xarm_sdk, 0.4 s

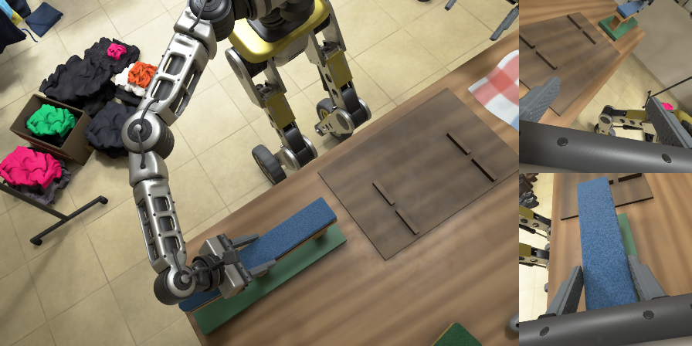R 472 -429 131, 4 75 -66, 100 -5 0, 57. L 360 242 214, 17 -87 -46, -87 -35 35, 110. Base. Camera 705 -429 998, -40 11 -91, 57 81 -16
right.set_servo_cartesian([472.2, -428.9, 131.2, 179.9, -49.0, 87.4])
right.set_gripper_position(440)
left.set_servo_cartesian([360.5, 241.8, 214.1, 142.4, -54.6, -36.0])
left.set_gripper_position(850)
base.move(0.0, 0.0, 0.0)

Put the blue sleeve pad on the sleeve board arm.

right.set_servo_cartesian([473.0, -429.1, 126.1, 179.9, -49.1, 87.5])
right.set_gripper_position(363)
